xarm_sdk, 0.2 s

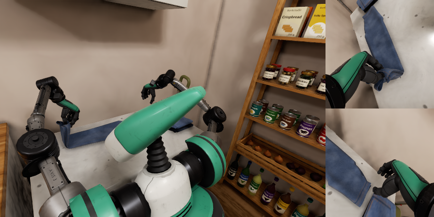R 602 -289 1032, 17 1 -98, 97 17 17, 46, tips 14 16 124, 21 77 126, 4 78 126, -12 78 122, -27 80 109. L 675 140 958, -1 28 -96, -4 96 28, 3, tips 14 -35 125, 22 -53 127, 4 -54 126, -13 -47 122, -28 -49 109. Base. Camera -138 250 1420, 67 -60 -44, -64 -76 8
right.set_servo_cartesian([601.6, -289.1, 1032.4, 170.1, 0.9, 99.7])
right.set_gripper_position(405)
right.move_thumb(14.4, 16.4, 124.4)
right.move_index(21.1, 76.7, 125.7)
right.move_middle(4.1, 77.5, 125.5)
right.move_ring(-12.1, 77.6, 122.0)
right.move_little(-27.4, 79.9, 109.2)
left.set_servo_cartesian([675.0, 140.3, 958.2, 163.8, 0.1, -177.3])
left.set_gripper_position(28)
left.move_thumb(13.6, -35.4, 125.0)
left.move_index(21.7, -53.5, 126.5)
left.move_middle(4.4, -53.7, 125.8)
left.move_ring(-12.7, -46.9, 122.1)
left.move_little(-27.6, -48.8, 109.3)
base.move(0.0, 0.0, 0.0)

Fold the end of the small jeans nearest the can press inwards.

right.set_servo_cartesian([601.8, -289.1, 1032.0, 170.1, 0.9, 99.7])
right.set_gripper_position(408)
right.move_thumb(14.6, 16.2, 124.5)
right.move_index(21.1, 76.9, 125.8)
right.move_middle(4.2, 77.2, 125.8)
right.move_ring(-12.2, 77.4, 122.0)
right.move_little(-27.3, 79.5, 109.2)
left.set_servo_cartesian([673.3, 121.8, 949.8, 161.5, -0.1, -177.8])
left.set_gripper_position(0)
left.move_thumb(16.1, -50.1, 120.4)
left.move_index(20.5, -44.7, 123.3)
left.move_middle(4.6, -48.7, 123.6)
left.move_ring(-12.6, -46.7, 122.0)
left.move_little(-27.7, -49.5, 109.3)
base.move(-0.1, 0.0, 0.0)
